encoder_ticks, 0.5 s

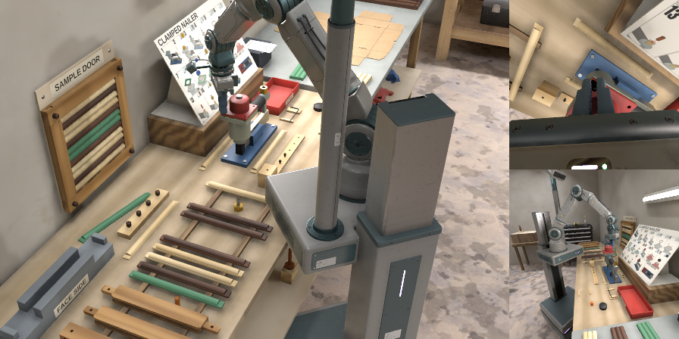R joints -51 32 -29 106 21 47 -74, 490 243 190, 0 0 -100, 100 -6 0, 7. Torso joints 532. Base. Camera -1114 655 1179, 77 -24 -59, -31 -95 -1
1463,2417,1721,3250,2284,2585,1202,7,532,0,0,2048

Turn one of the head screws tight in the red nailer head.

1428,2432,1668,3247,2328,2595,1374,22,533,0,0,2048
